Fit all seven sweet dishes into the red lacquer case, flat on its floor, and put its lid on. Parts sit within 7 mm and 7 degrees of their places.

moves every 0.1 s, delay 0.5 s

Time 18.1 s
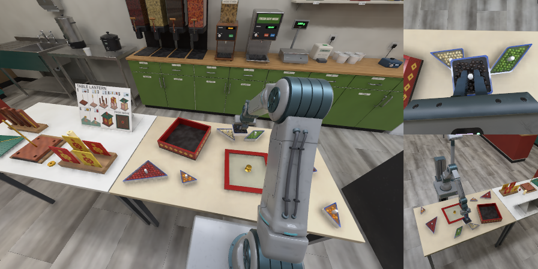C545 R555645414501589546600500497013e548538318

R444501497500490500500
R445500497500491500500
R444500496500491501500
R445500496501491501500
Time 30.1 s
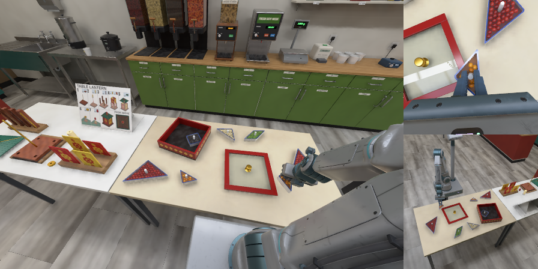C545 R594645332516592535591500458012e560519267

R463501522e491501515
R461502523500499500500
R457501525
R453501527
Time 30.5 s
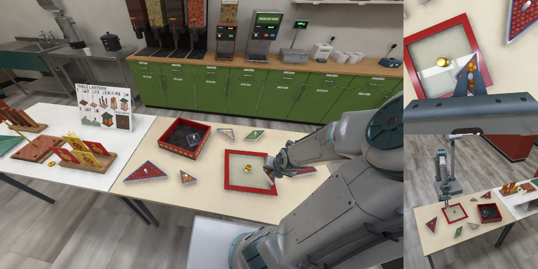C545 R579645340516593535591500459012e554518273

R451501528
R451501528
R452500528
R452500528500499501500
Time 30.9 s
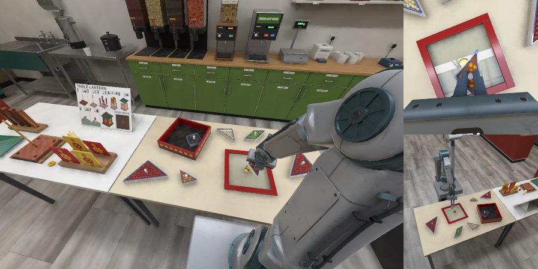C545 R563646351516592535592499460012e550519280

R452501528
R452501528e492513530
R452500528
R452500528
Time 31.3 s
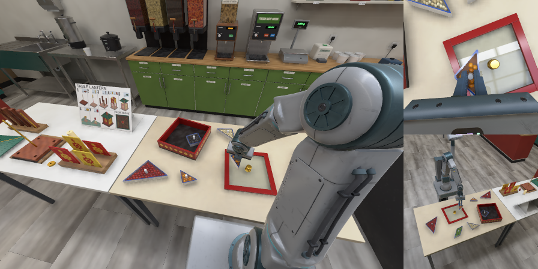C545 R543646363516592535592499460012e547522291

R452500528
R452501528
R455501527
R458500525e485520525
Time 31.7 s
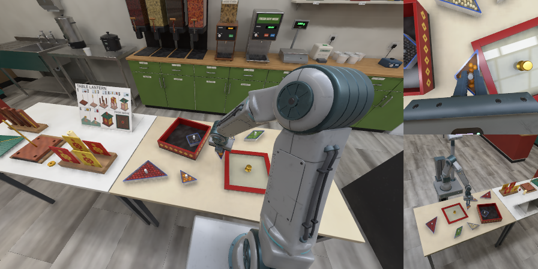C545 R523647375516593535592499460012e543528303

R467499520
R478500513
R489500506
hold
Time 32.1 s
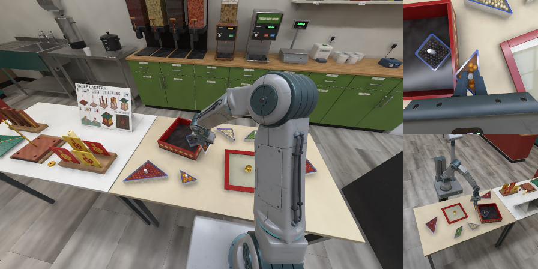C545 R503647387516593535592499460012e535536315

hold
hold
hold
hold
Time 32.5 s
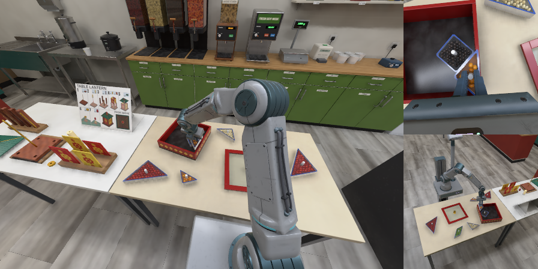C545 R492648394515592535592500461012e531541321

R498502500501500499500
R497505499501500498500
R497507499
R499508499
R501509500
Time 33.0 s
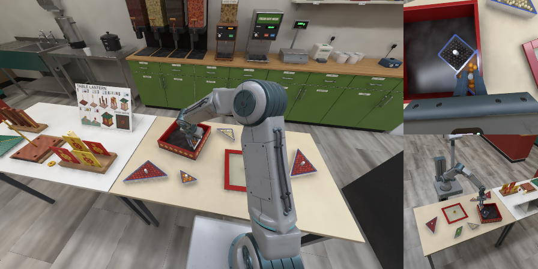C545 R492648394515592535592500461012e531541321

R500511500
R500511500
R500511499
R500511499
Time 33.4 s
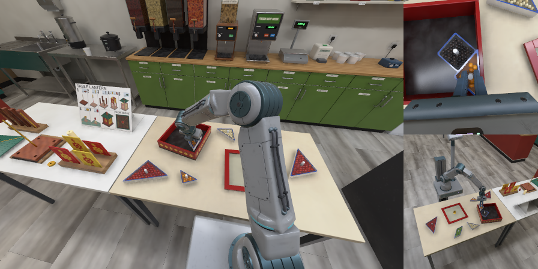C545 R491651393517592536592498461012e529542322

R500511500
R501511501
R503511502
R502510501
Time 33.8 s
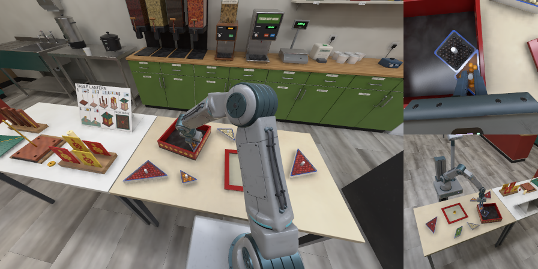C545 R491655393517592536592498461012e528544324

R501509501
R501507500
R501506500
hold
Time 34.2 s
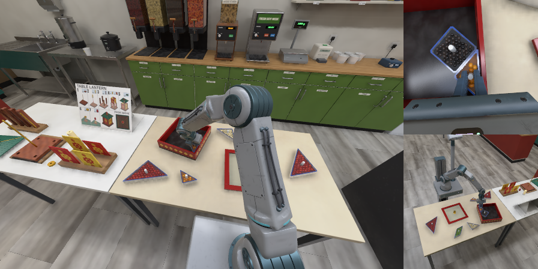C545 R492660394517592536592498461012e526546326

hold
R499500500
hold
R500500500500500500510
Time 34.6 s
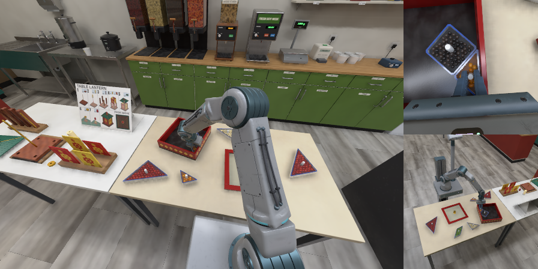C545 R492664394517592536592498461012e526548327

R500500500500500500504
R500499500
R501491500
R500480499
R499471495500498500500
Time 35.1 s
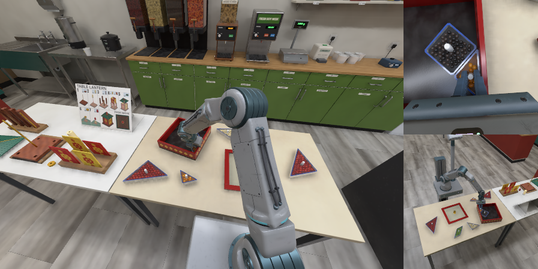C545 R492664394517592536592498461020e525548328

R498468489500495500518e512481482
R496476476500490500500e512479478
R494487465501485500500e507478476
R492497459501482500500e503480476
